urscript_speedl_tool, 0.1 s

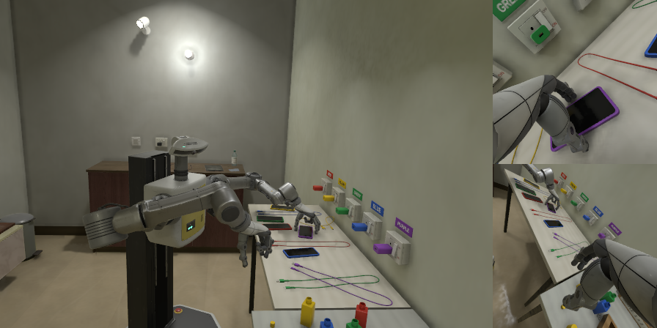R 45 487 966, 7 100 6, 76 -9 64, 66, tips 12 10 134, 26 91 136, 7 92 135, -11 43 71. L 345 675 1668, 2 100 0, -98 2 18, 89, tips 10 2 134, 25 -104 135, 7 -103 135, -11 -44 71. Base. Camera 690, 1 19 98, 100 -4 0

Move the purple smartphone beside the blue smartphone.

speedl(in_tool([0.000, 0.000, 0.000, 0.00, 0.00, 0.00]), a=5) # right
rq_move(95) # right
set_thumb([0.000, 0.000, 0.000]) # right
set_index([0.000, 0.000, 0.000]) # right
set_middle([0.000, 0.000, 0.000]) # right
set_ring([0.000, 0.000, 0.000]) # right
speedl(in_tool([0.000, 0.000, 0.000, 0.00, 0.00, 0.00]), a=5) # left
rq_move(47) # left
set_thumb([-0.002, -0.031, -0.003]) # left
set_index([-0.001, 0.047, -0.002]) # left
set_middle([0.002, 0.032, -0.002]) # left
set_ring([0.000, 0.000, 0.000]) # left
set_base([0.000, 0.000, 0.00])
